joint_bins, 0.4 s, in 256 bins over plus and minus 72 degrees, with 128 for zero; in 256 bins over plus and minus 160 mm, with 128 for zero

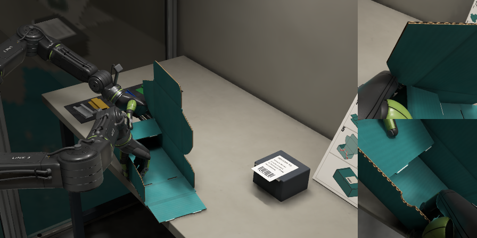R joints 95 18 -101 96 73 -67 60, 481 19 16, -19 -9 -98, 90 39 -21, 0, tips 17 38 125, 22 51 123, 5 49 124, -12 46 120, -27 51 109. L joints 103 63 -121 104 90 -11 87, 552 187 72, 14 -89 -44, -92 -27 27, 94, tips 15 8 123, 21 -96 126, 4 -107 126, -13 -107 122, -28 -103 103. Torso joints 292. Base. Camera 374 -1272 960, 17 85 -50, 98 -19 1

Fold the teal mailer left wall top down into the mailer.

127 131 127 136 116 132 137 1 128 128 128 128 128 128 128 128 128 128 128 128 128 128 128 111 132 149 134 69 115 186 212 128 128 128 128 129 128 128 128 128 128 128 128 128 128 128 130 128 128 128
